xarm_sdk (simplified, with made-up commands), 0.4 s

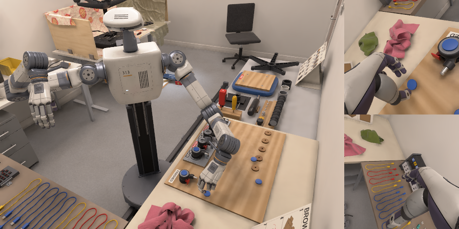R 380 -365 417, 0 0 -100, 100 0 0, 96, tips 15 -12 123, 21 106 124, 4 106 125, -13 107 122, -28 104 102. L 621 205 67, -1 0 -100, -44 90 0, 36, tips 15 -21 124, 24 -72 125, 7 -73 125, -10 -40 66, -21 -39 60. Base. Camera 1268 -71 959, -80 17 -58, 25 97 -5
right.set_servo_cartesian([379.6, -364.6, 416.5, -180.0, 0.0, 90.0])
right.set_gripper_position(850)
right.move_thumb(14.9, -12.0, 123.1)
right.move_index(21.1, 105.6, 124.2)
right.move_middle(3.9, 106.3, 125.3)
right.move_ring(-12.5, 106.7, 121.6)
right.move_little(-28.1, 104.4, 102.2)
left.set_servo_cartesian([620.6, 205.0, 67.4, 179.7, -0.3, -153.8])
left.set_gripper_position(322)
left.move_thumb(15.3, -21.2, 124.2)
left.move_index(24.1, -72.4, 125.4)
left.move_middle(6.6, -72.6, 125.3)
left.move_ring(-10.0, -40.1, 65.8)
left.move_little(-21.1, -38.8, 59.5)
base.move(0.0, 0.0, 0.0)

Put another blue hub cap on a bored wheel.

right.set_servo_cartesian([379.5, -364.5, 416.4, -180.0, 0.0, 90.0])
left.set_servo_cartesian([621.7, 205.1, 57.8, 179.8, -0.1, -153.7])
left.set_gripper_position(318)
left.move_thumb(15.3, -21.3, 124.2)
left.move_index(24.0, -72.5, 125.4)
left.move_middle(6.6, -72.8, 125.3)
left.move_little(-21.6, -38.8, 59.5)
base.move(0.1, 0.0, 0.0)
